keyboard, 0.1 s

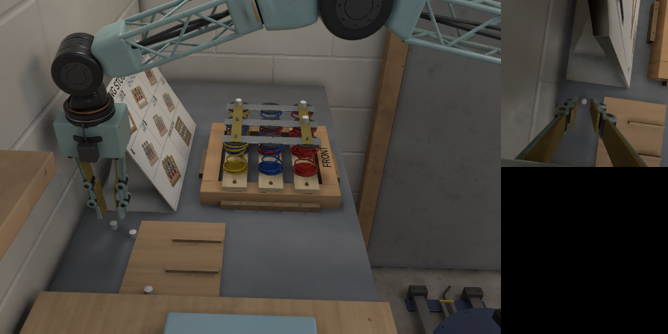R -285 666 847, 0 100 10, 100 0 -2, 30. Base. Camera 1575, 1 55 84, 100 -2 0

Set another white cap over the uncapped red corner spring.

> a1 f7
